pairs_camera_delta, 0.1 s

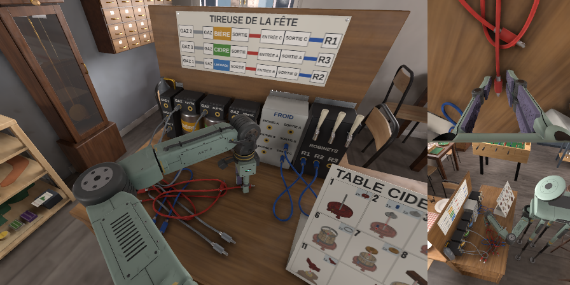R 110 152 669, 10 77 63, -17 -61 77, 29. Base. Camera 562, 0 -78 -63

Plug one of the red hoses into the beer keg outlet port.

grip=-29 | base forward=+0 left=+0 turn_left=+0.0
